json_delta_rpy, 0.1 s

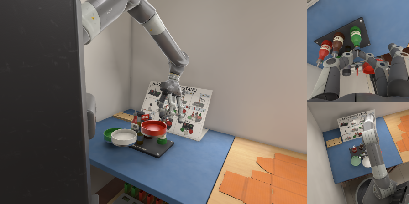R 362 -428 169, -21 29 -94, -94 -32 11, 3, tips 0 -14 175, 30 95 177, 0 12 178, -30 95 176. Base. Camera -484 -129 499, 92 -26 -29, -26 -96 5

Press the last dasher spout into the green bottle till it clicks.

{"arm": {"position": {"x": 0.1, "y": 0.1, "z": -3.1}, "grip": 0.00}}
